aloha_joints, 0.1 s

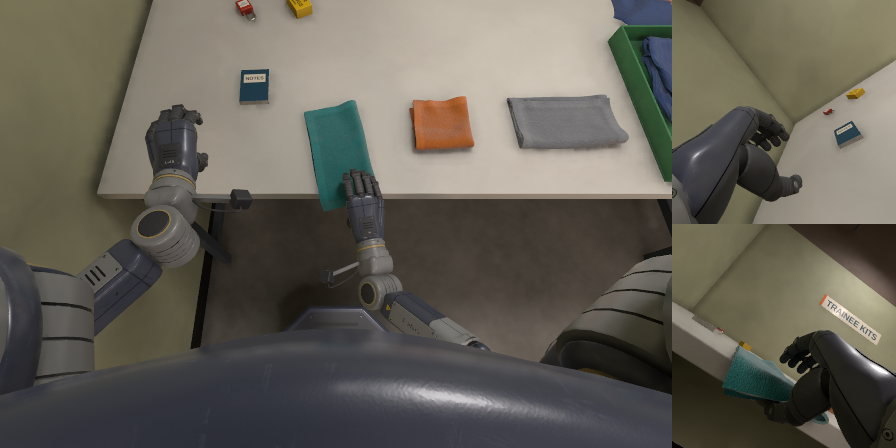R joints -35 -13 -7 67 -139 -52 147, 429 -31 12, 84 15 -51, 51 9 86, 57, tips 15 11 125, 21 82 125, 4 84 125, -12 82 122, -27 83 109. L joints 106 47 -138 121 131 48 -93, 453 253 172, 63 11 -77, -75 -13 -64, 49, tips 14 -15 125, 21 -79 126, 4 -79 126, -13 -80 122, -28 -82 109. Torso joints 649. Base. Head 0 69. Camera 87 1 684, 36 0 -93, 0 -100 0
[1.842, 0.814, -2.405, 2.108, 2.286, 0.842, -1.623, 0.51, 0.014, -0.015, 0.125, 0.021, -0.079, 0.126, 0.004, -0.079, 0.126, -0.013, -0.080, 0.122, -0.028, -0.082, 0.109, -0.616, -0.223, -0.115, 1.167, -2.426, -0.904, 2.557, 0.59, 0.015, 0.011, 0.125, 0.021, 0.082, 0.125, 0.004, 0.084, 0.125, -0.012, 0.082, 0.122, -0.027, 0.083, 0.109, 0.649, 0.000, 0.000, 0.000, -0.001, 1.200]

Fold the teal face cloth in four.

[1.842, 0.814, -2.405, 2.108, 2.286, 0.843, -1.623, 0.52, 0.015, -0.015, 0.125, 0.021, -0.079, 0.126, 0.004, -0.079, 0.126, -0.013, -0.079, 0.122, -0.028, -0.081, 0.109, -0.612, -0.241, -0.117, 1.213, -2.415, -0.883, 2.534, 0.53, 0.015, 0.017, 0.124, 0.021, 0.079, 0.125, 0.004, 0.081, 0.125, -0.012, 0.079, 0.122, -0.027, 0.079, 0.109, 0.649, 0.000, 0.000, 0.000, -0.001, 1.199]
